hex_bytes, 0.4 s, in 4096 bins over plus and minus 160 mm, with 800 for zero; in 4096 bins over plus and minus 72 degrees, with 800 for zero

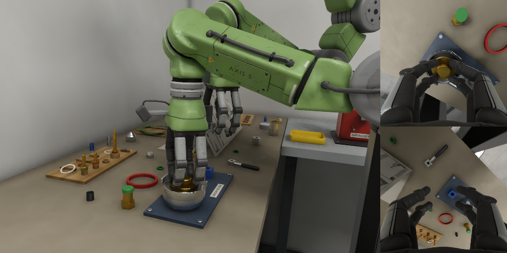R 79 159 718, 0 100 0, 33 0 -94, 50, tips 18 -33 146, 18 33 147, -18 33 147, -18 -33 147. L -4 217 529, 0 100 0, -27 0 96, 20, tips 19 18 147, 18 -18 147, -18 -18 147, -18 18 146. Base. Camera 287, 1 22 97, 100 -3 0

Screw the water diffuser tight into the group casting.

8008008008008008009B68008008008008008008008008008008008008007FC8008057F42F0D7C800800800800800800800800800800800800800800800
